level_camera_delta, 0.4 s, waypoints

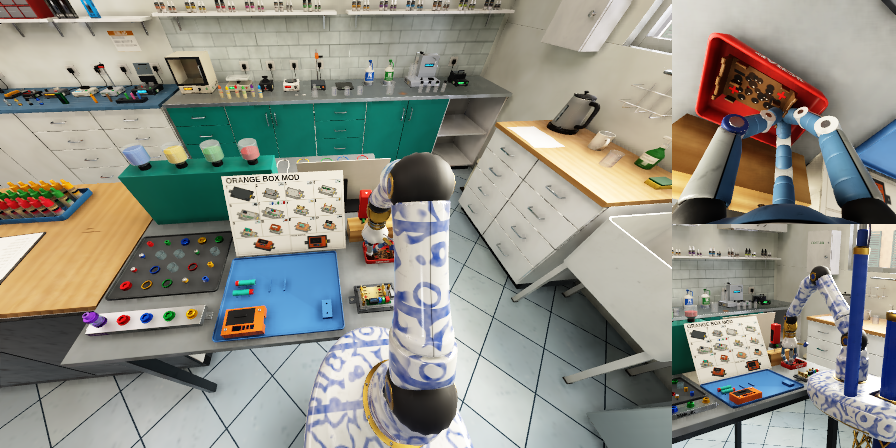R 136 694 509, 1 100 1, -100 2 -8, 0, tips 0 -10 146, 6 3 146, -6 3 146. Base. Camera 718, 0 73 68, 100 0 0

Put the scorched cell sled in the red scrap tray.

R500498500500500500501t500499500i501500500m499500500 B500500500
